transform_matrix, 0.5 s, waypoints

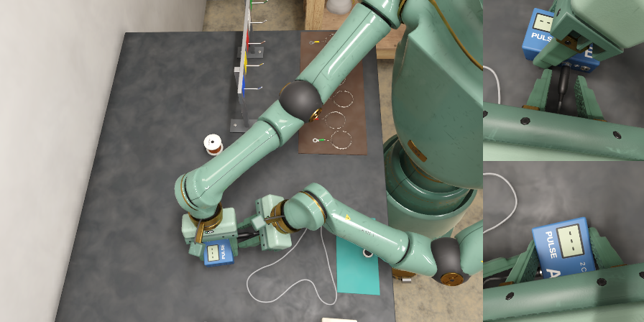R 673 -44 22, 16 36 -92, 92 -40 0, 65. L 604 -47 22, 67 -29 -68, -40 -92 0, 33. Camera 641 189 931, -13 -40 -91, -86 50 -10
right matrix: 0.370 0.916 0.156 0.673 0.842 -0.401 0.361 -0.044 0.393 -0.002 -0.920 0.022; gripper: 0.065
left matrix: 0.625 -0.399 0.671 0.604 -0.276 -0.917 -0.289 -0.047 0.730 -0.005 -0.683 0.022; gripper: 0.033

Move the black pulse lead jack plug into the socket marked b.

right matrix: 0.369 0.916 0.158 0.673 0.842 -0.402 0.359 -0.044 0.392 0.000 -0.920 0.022; gripper: 0.050
left matrix: 0.624 -0.400 0.671 0.605 -0.276 -0.916 -0.290 -0.048 0.731 -0.004 -0.682 0.020; gripper: 0.000
